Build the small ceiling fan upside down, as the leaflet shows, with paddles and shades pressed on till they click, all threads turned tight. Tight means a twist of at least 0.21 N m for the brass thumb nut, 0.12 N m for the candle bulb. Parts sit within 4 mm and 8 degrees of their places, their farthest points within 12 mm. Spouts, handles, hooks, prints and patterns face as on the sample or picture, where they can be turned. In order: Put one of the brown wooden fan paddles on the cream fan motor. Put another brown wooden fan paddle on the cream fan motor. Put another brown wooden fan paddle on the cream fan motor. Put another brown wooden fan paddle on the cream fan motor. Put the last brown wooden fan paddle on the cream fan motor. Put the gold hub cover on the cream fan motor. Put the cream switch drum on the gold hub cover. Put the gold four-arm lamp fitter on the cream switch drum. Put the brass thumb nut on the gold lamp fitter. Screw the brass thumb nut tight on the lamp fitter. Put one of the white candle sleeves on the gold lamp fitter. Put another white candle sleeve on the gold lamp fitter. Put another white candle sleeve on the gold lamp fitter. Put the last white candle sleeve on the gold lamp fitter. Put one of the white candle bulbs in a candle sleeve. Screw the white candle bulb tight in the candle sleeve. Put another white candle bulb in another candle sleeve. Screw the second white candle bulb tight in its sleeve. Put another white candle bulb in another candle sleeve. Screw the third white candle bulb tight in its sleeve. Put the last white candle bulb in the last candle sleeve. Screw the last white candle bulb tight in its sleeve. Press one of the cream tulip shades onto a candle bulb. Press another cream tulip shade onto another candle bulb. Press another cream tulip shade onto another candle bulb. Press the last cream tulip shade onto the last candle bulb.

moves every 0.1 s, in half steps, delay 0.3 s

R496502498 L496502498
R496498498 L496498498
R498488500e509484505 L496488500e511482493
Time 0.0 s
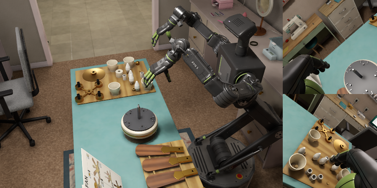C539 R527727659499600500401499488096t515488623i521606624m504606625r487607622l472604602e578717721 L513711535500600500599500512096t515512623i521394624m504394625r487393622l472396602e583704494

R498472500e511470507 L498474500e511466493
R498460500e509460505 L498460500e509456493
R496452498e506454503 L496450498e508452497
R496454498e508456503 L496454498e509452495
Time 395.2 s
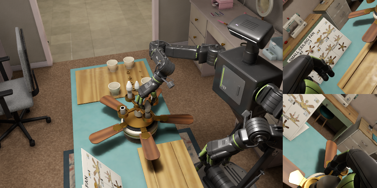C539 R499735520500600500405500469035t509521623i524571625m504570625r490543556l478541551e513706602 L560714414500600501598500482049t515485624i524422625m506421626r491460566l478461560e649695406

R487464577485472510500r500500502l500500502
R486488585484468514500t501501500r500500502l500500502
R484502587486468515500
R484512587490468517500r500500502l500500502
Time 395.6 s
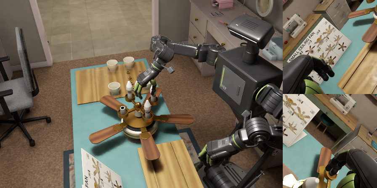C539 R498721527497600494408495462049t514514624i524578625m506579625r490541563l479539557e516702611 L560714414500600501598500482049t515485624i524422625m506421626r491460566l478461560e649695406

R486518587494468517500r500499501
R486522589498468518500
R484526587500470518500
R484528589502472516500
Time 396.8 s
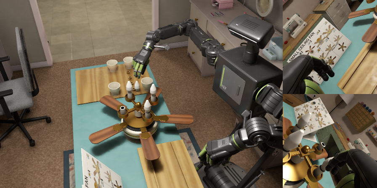C539 R490731583475595482460473413048t515516624i524578625m507579625r490540566l478539559e565701658 L560714414500600501598500482049t515485624i524422625m506421626r491460566l478461560e649695406

R480548586519464492500
R480552584517466490500
R480560584515466488500
R481568582514468483500
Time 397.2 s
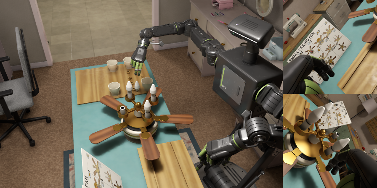C539 R487740602478597489483486402048t515516624i524578625m507579625r490540566l478539559e564702658 L560714414500600501598500482049t515485624i524422625m506421626r491460566l478461560e649695406

R481576578512470481500
R483586564510476483500
R484596549508482487500e462516478
R489586529505488492500e476510483
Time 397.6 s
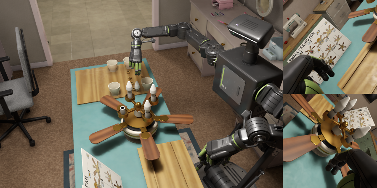C539 R485752620489599496508497400048t515516624i524578625m507579625r490540566l478539559e554705654 L560714414500600501598500482049t515485624i524422625m506421626r491460566l478461560e649695406

R492562513
R497538506
R498516502
R496506502
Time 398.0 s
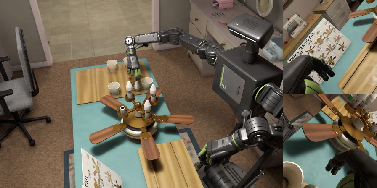C539 R482770631499600499522499402048t515516624i524578625m507579625r490540566l478539559e543710647 L559713414500600501598500482049t515485624i524422625m506421626r491460566l478461560e649695406

hold
R494504501500500498500
hold
R496508502
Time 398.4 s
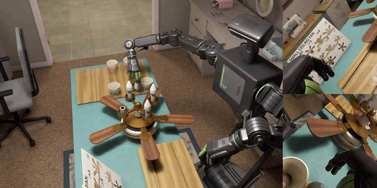C539 R483774631499600500522500402048t515516624i524578625m507579625r490540566l478539559e542712646 L560714414500600501598500482049t515485624i524422625m506421626r491460566l478461560e649695406

R496526504
R495548506
R493560505
R494560503
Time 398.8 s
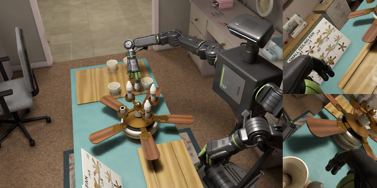C539 R482775631500600500522500402048t515516624i524578625m507579625r490540566l478539559e541712646 L559714414500600501598500482049t515485624i524422625m506421626r491460566l478461560e649695406

R496550504
R496534504
R496518502
hold
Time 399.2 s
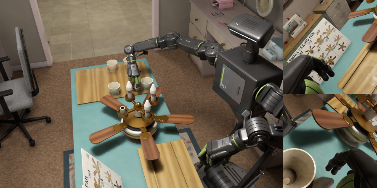C539 R482785632500600500522500402048t515516624i524578625m507579625r490540566l478539559e539716643 L559714414500600501598500482049t515485624i524422625m506421626r491460566l478461560e649695406

hold
hold
hold
R494506503498500498500
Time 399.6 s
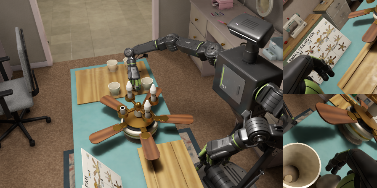C539 R482789632500600500522500402048t515516624i524578625m507579625r490540566l478539559e538718642 L560714414500600501598500482049t515485624i524422625m506421626r491460566l478461560e649695406

R493506505
hold
hold
Rt500501500i500499500m500499500
R496504502t500505500i500495500m500496500
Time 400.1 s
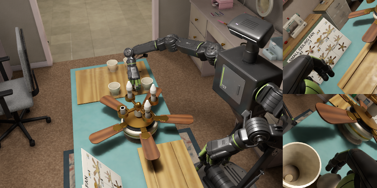C539 R482789632500600499522499402048t515516624i524578625m507579625r490540566l478539559e538718641 L559714414500600501598500482049t515485624i524422625m506421626r491460566l478461560e649695406

Rm500496500
Rt500505500i500496500m500496500
Rt500504500i500496501m500496501
Rt500504500i500496501m500496501
Rt500504500i500495500m500495500
Rt500505500i500493500m500494500
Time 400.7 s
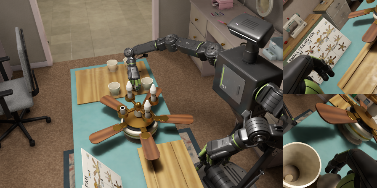C539 R482789632500600499522499402038t515521625i524573625m507574625r490540566l478539559e538718641 L560714414500600501598500482049t515485624i524422625m506421626r491460566l478461560e649695406

Rt500505500i500493500m500494500
Rt501500500i500499500m500497500
Rt501510497i499496498m500497498r500500499l501500499
Rt502519495i499492497m499494497r500500497l501500497
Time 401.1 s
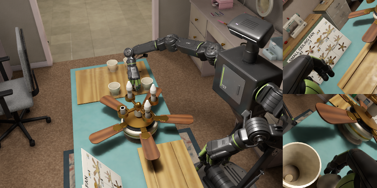C539 R482789632500600499522499402029t515524625i524568626m506569626r490540566l478539559e538718641 L560714414500600501598500482049t515485624i524422625m506421626r491460566l478461560e649695406

Rt502524493i498489497m499491496
R496488502i498488497r500500497l501500497
R496464502m500490496r500500497l501501498
R494434499500500502500l501501498
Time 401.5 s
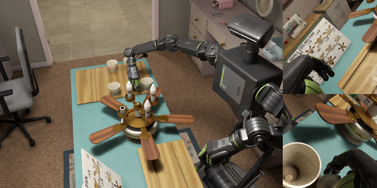C539 R482789632500600499522499402027t515525624i524567626m506567625r490540565l479539558e538718641 L560714414500600501598500482049t515485624i524422625m506421626r491460566l478461560e649695406

R493412493r500500497l500500498
R486402482499498506500
R481404470497496510500r500501497l500500498
R475410455497496512500
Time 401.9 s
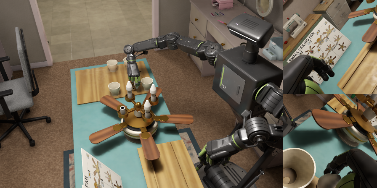C539 R482778632499600499522500402026t515526624i524567626m506567625r490540561l479540555e541713645 L559714414500600501598500482049t515485624i524422625m506421626r491460566l478461560e649695406

R470416444494496513500
R469424436492496513500r499501499l500501499
R468432430492494513500
R466436424492494513500e492484497
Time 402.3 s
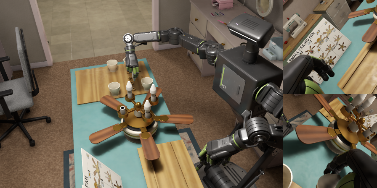C539 R478757624491600498525500403026t515526624i524567626m506567625r490541558l479540552e542709647 L560714414500600501598500482049t515485624i524422625m506421626r491460566l478461560e649695406

R467442420490494513500t501521494r500501499l500501499e491486495
R469448414491494511500e485490488
R472454412491492507500e476494479
R472454408491492505500e473490471
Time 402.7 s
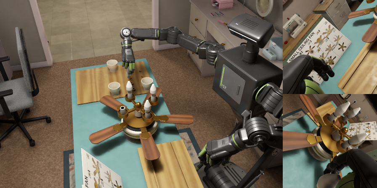C539 R472743610483598493528498404026t515526624i524567626m506567625r490541557l478541552e539707644 L559713414500600501598500482049t515485624i524422625m506421626r491460566l478461560e649695406

R474458407494494503500e469488468
R479460405494494499500e466486462
R481462403496492496500e465484454
R485466400501492494500e462478445
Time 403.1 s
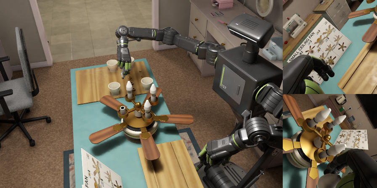C539 R467731590477596485534494406026t514526624i524567626m506567625r490542556l478542551e532705637 L560713414500600501598500482049t515485624i524422625m506421626r491460566l478461560e649695406

R487470398503490492500
R492474396505490489500
R496478395510492487500
R500488393514492485500
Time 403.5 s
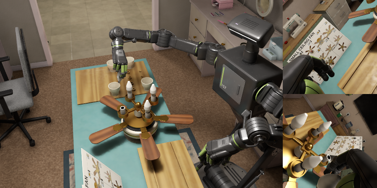C539 R464721565481597483540491409026t514526624i524567626m506567625r490542556l478542551e519700619 L559714414500600501598500482049t515485624i524422625m506421626r491460566l478461560e649695406

R504504392518490484500
R505530406518492486500
R502560428515494490500e492506445
R499568460511496493500
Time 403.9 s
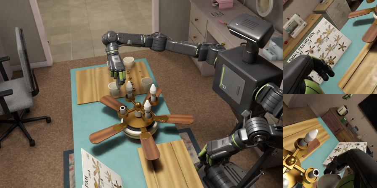C539 R464717545491599488544494411026t514526624i524567626m506567625r490542556l478542551e513697602 L559714414500600501598500482049t515485624i524422625m506421626r491460566l478461560e649695406

R494556485t503522494m500490497r500501499
R492536497
hold
hold
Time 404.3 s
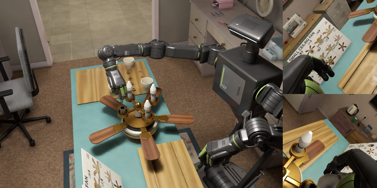C539 R467727530500600500549500413026t514526624i524567626m506567625r490542556l478542551e511697584 L560714414500600501598500482049t515485624i524422625m506421626r491460566l478461560e649695406

R492502499
hold
hold
R490510499498500498500
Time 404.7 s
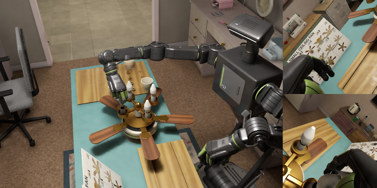C539 R467731529500600500549500413026t514526624i524567626m506567625r490543556l478542551e511699585 L559714414500600501598500482049t515485624i524422625m506421626r491460566l478461560e649695406

R490516497
R492518499
R494514499
R492512501
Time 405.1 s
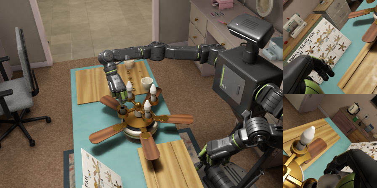C539 R467732529501600499549499413026t514526624i524567626m506567625r490543556l478542551e511700584 L560714414500600501598500482049t515485624i524422625m506421626r491460566l478461560e649695406

R492512501
R492510499
hold
hold
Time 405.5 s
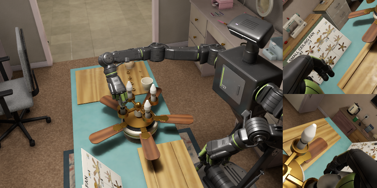C539 R467734529501600499549499413026t514526624i524567626m506567625r490543556l478542551e511701585 L560714414500600501598500482049t515485624i524422625m506421626r491460566l478461560e649695406

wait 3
R492504499
hold
hold
R492504499500538500500
R494504499500578500500e514506624
R496504502498592500500
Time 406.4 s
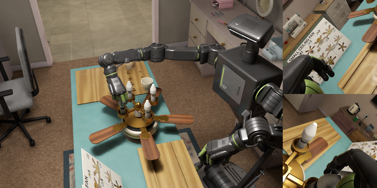C539 R467735529501600499549499413026t514526624i524567626m507567625r490543556l478542551e511702585 L560714414500600501598500482049t515485624i524422625m506421626r491460566l478461560e649695406

R496506502498594500500
R496506500498594500500
R496504500498590500500e523474561
R496506500498586500500
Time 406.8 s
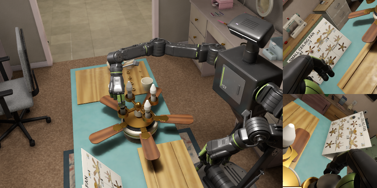C539 R467735529500600499496499400026t515526625i524567626m507567626r490543556l478542551e513703601 L560713414500600501598500482049t515485624i524422625m506421626r491460566l478461560e649695406

R496506498498586500500
R496506498500590500500e502484500
R496506498500594498500
R494506497500602498500
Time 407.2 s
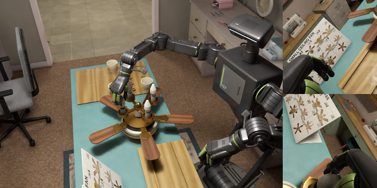C539 R467735529499600498436498423026t514526624i524566626m507567626r490543556l478542551e517699613 L560714414500600501598500482049t515485624i524422625m506421626r491460566l478461560e649695406

R494506497500608500500
R494506497500610500500e485476422
R494506497502610500500
R494506497502608498500t506522493e493478403
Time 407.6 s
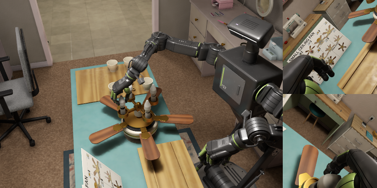C539 R467735529498600498400498495026t513526624i524566626m507567626r490543556l478542551e514695603 L560713414500600501598500482049t515485624i524422625m506421626r491460566l478461560e649695406

R494506497502608498500e503460398
R494506497502608498500e516448397
R494506497500606498500e522454396
R494506497500600498500e523480404
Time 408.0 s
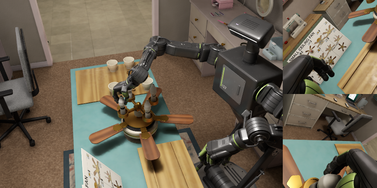C539 R467735529498600500427499569026t513526624i524566626m507567626r490543556l478542551e512690581 L560713414500600501598500482049t515485624i524422625m506421626r491460566l478461560e649695406

R492504497500584498500e520500416
R492504495500550498500e513502453
hold
hold
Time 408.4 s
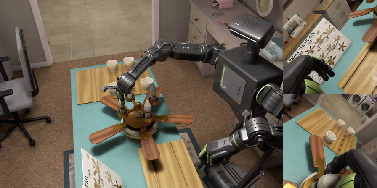C539 R467736529499600501490499600026t514526624i524566626m506567626r490543556l478542551e517687559 L560714414500600501598500482049t515485624i524422625m506421626r491460566l478461560e649695406

hold
R492504495500496498500t504515496i499491497m499492497
R492504495500492498500t501504499i500497499m500498499
R494504497498488498500t500499500i500501500m500501500
R494504497498478498500t500497500i500503500m501503500
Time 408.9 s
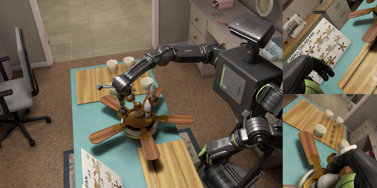C539 R467736529498600501498499600026t514526624i524567626m506568626r490543556l478542551e518687556 L560714414500600501598500482049t515485624i524422625m506421626r491460566l478461560e649695406

R494504497498448498500t500495500i500506500m500505500r500500501
R496504498500418498500t501493500i500508500m500508500r500499502l500499501e494450592
R500502498500404498500t501495500i500505500m500505500r500498506l501498505
R500502498500402498500t501498500m500502500r500499504l500499504
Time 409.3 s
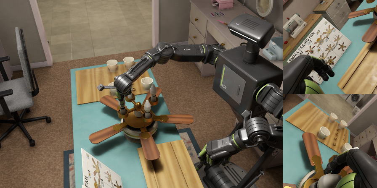C539 R466736529498600501488499599030t514524624i524569626m506570626r490543556l478542551e517686559 L559714414500600501598500482049t515485624i524422625m506421626r491460566l478461560e649695406

R500502498498402498500m500499499r500499506l500499503e504472605
R498504500498402498500r500499505l501498503
R498504500498404500500m500499500e510494604
R498504500500404500500l501499502
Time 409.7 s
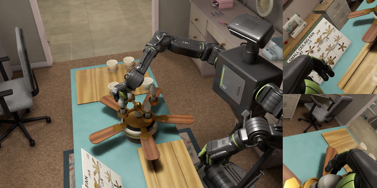C539 R467736528498600500422499563042t514518624i524575626m506576626r490541561l478540555e516678583 L560713414500600501598500482049t515485624i524422625m506421626r491460566l478461560e649695406

R498504500500402498500r500500501
R496504500498402498500l500501501e517522584
R496504502498410500500
R496504502500416500500l500501501
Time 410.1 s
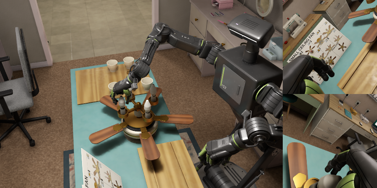C539 R467735528499600499400499504042t515518624i524575626m506575625r490540565l479538558e517678598 L559713414500600501598500482049t515485624i524422625m506421626r491460566l478461560e649695406

R494504501500418498500
R494504501500420498500l500500501
R494504501500420500500e493550509
R494504499500414500500e485564488
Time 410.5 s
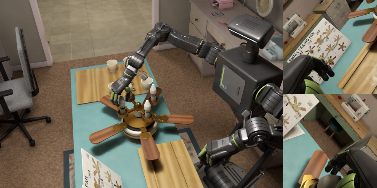C539 R467735528499600499420499440042t515518624i524575626m506575625r490540566l479539559e519685611 L560714414500600501598500482049t515485624i524422625m506421626r491460566l478461560e649695406

R494506501500408500500
R494504501500404500500
R494502499500408500500
R494504499500442500500
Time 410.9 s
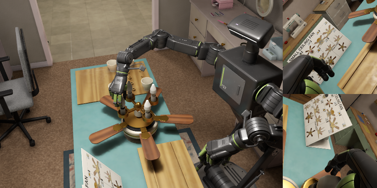C539 R467735528501600499478499402042t515518624i524575626m506575625r490540566l479539560e514699606 L560714414500600501598500482049t515485624i524422625m506421626r491460566l478461560e649695406

R494504501500480500500
hold
R492502501500500500500
hold
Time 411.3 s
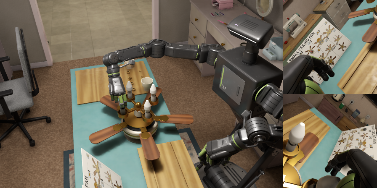C539 R467735528501600499529499404042t515518624i524575626m506575625r490540566l479539560e512700594 L559714414500600501598500482049t515485624i524422625m506421626r491460566l478461560e649695406

R494504499
R494504501
hold
hold
